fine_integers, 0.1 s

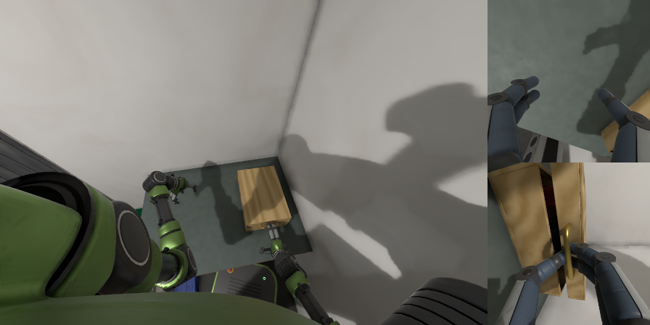R 360 -66 116, 89 37 -25, 23 9 97, 0, tips 0 -5 143, 12 1 145, -12 2 144. L 406 406 167, 0 0 -100, 73 -68 0, 89, tips 0 53 146, 12 -53 147, -12 -52 147. Base. Camera 103 16 1016, 56 12 -82, 22 -98 0
35992,-6617,11560,11394,17096,13312,0,0,-480,14324,1152,117,14485,-1152,162,14421,40603,40612,16715,28794,12495,-2,8881,0,5343,14579,1152,-5264,14675,-1152,-5231,14689,0,0,0

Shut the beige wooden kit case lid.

35809,-6747,10376,11409,17128,13277,0,0,653,13719,1151,-634,14111,-1151,-481,14078,40589,40617,16724,28789,12493,-20,8938,0,5370,14576,1152,-5299,14672,-1152,-5266,14686,16,9,1
